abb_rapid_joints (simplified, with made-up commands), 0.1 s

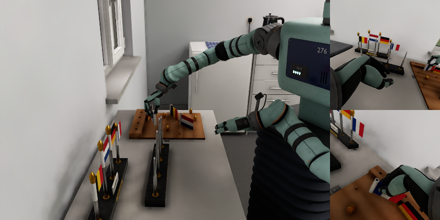R joints -6 73 -6 89 98 -38 18, 417 -513 69, 7 33 -94, 98 -22 0, 0, tips 12 33 104, 20 42 106, 4 44 105. L joints 37 18 -75 123 8 -81 147, 306 -141 145, 6 -82 -57, -100 -8 0, 13, tips 13 -26 105, 18 -52 105, 4 -52 105. Torso joints 273. Base. Camera 841 601 589, -37 -85 -38, -92 40 -1
T_ROB_R: MoveAbsJ [-6.3,73.1,-6.3,89.2,98.1,-38.0,18.3], v10, fine, tool0;
T_ROB_R: g_MoveTo 0.0;
T_ROB_R: Set_thumb [12.3,33.1,104.3];
T_ROB_R: Set_index [20.0,42.3,105.5];
T_ROB_R: Set_middle [4.4,44.1,105.4];
T_ROB_L: MoveAbsJ [37.4,17.8,-75.5,122.5,8.5,-81.5,147.2], v10, fine, tool0;
T_ROB_L: g_MoveTo 12.8;
T_ROB_L: Set_thumb [12.9,-26.4,104.5];
T_ROB_L: Set_index [17.7,-51.7,104.8];
T_ROB_L: Set_middle [3.5,-51.9,105.2];
Set_torso [273.0];
Set_base [0.0,0.0,0.0];

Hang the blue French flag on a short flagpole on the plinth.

T_ROB_R: MoveAbsJ [-9.5,80.1,-5.1,97.2,90.3,-35.8,35.4], v400, fine, tool0;
T_ROB_R: Set_thumb [14.5,47.1,99.2];
T_ROB_R: Set_index [18.6,35.3,102.8];
T_ROB_R: Set_middle [4.4,38.2,102.3];
T_ROB_L: MoveAbsJ [37.4,17.9,-75.5,122.6,8.5,-81.5,147.2], v10, fine, tool0;
T_ROB_L: g_MoveTo 13.0;
T_ROB_L: Set_thumb [12.8,-26.9,104.6];
T_ROB_L: Set_index [17.7,-52.1,104.6];
T_ROB_L: Set_middle [3.5,-52.1,105.3];
